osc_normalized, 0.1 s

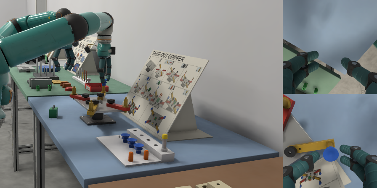R 539 101 990, 3 3 -100, 39 92 4, 38, tips 0 -28 146, 12 26 147, -12 27 147. L 392 335 1005, 0 0 -100, -78 -63 0, 41, tips 0 30 145, 12 -29 146, -12 -29 146. Base. Camera 250 -1367 1217, 29 94 -19, 96 -29 5

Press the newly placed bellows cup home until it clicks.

[0.002, 0.004, 0.022, -0.052, 0.020, 0.001, 0.39, 0.000, 0.000, 0.000, 0.000, 0.000, 0.000, 0.000, 0.000, 0.000, 0.000, 0.000, 0.000, 0.000, 0.000, 0.000, 0.35, 0.000, 0.000, 0.000, 0.000, 0.000, 0.000, 0.000, 0.000, 0.000, 0.000, 0.000, 0.000]
